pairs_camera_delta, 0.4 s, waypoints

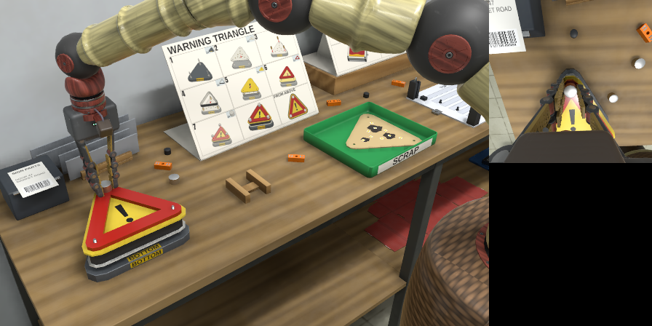R -295 39 1057, 1 84 55, 82 -32 48, 24. Base. Camera 709, -1 -83 -55

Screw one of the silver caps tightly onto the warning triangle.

position x=+0 y=-1 z=+0 rotation rx=+1.0 ry=+29.7 rz=+18.9 grip=-6 | base forward=+0 left=+0 turn_left=+0.0
